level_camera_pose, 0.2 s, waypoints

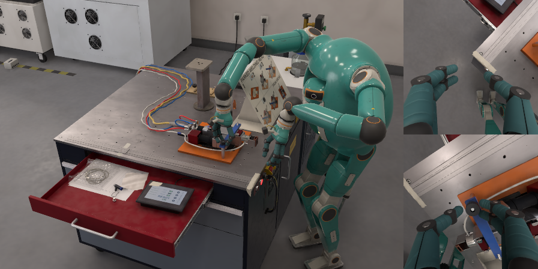R 62 1096 1674, 1 100 -2, -67 2 74, 28, tips 0 -23 145, 12 23 147, -12 22 146. L 228 1058 1483, -36 93 -11, -27 1 96, 47, tips 0 33 146, 12 -32 146, -12 -31 146. Base. Camera 2002, -2 54 84, 100 3 0
R515774668501600498433502574028t500500500i500500500m500500500 L557764621464593489473501596047t500500500i500500500m500500500 B500500500

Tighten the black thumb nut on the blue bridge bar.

R515774669500600499405501530032t500498500i500501500m500501500
